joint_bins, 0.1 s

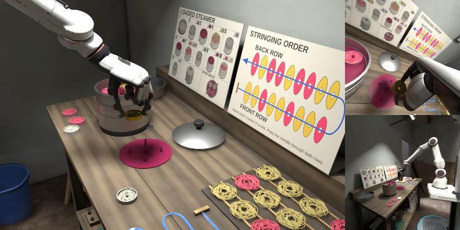R joints 9 9 122 -52 25 58, 607 -131 165, 0 0 -100, 82 -57 0, 30, tips 21 31 177, 21 101 178, 9 64 89, -14 61 80, -31 59 72. Torso joints 527. Base. Camera 97 -898 613, 59 67 -45, 75 -66 -1

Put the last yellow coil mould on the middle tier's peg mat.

115 130 121 120 148 142 27 128 128 128 128 128 128 128 128 128 128 128 128 128 128 128 128 128 128 128
